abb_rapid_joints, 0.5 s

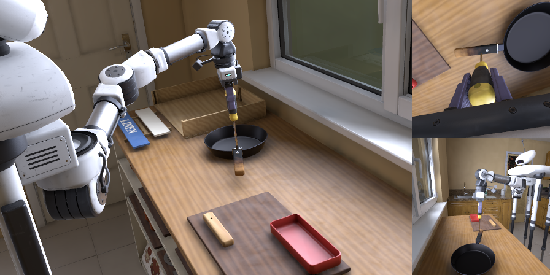R joints -56 108 94 53 71 97 -151, 819 306 245, 1 -4 -100, 44 90 -3, 33. Torso joints 671. Base. Camera 74 -891 760, 43 81 -40, 85 -52 -12
MoveAbsJ [-55.7,107.9,94.0,52.6,71.2,97.1,-151.4], vmax, fine, tool0;
g_MoveTo 32.7;
Set_torso [670.7];
Set_base [0.0,0.0,0.0];

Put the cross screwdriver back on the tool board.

MoveAbsJ [-62.4,104.2,83.7,66.6,69.3,100.9,-106.0], vmax, fine, tool0;
g_MoveTo 27.5;
Set_base [-0.1,0.3,0.0];
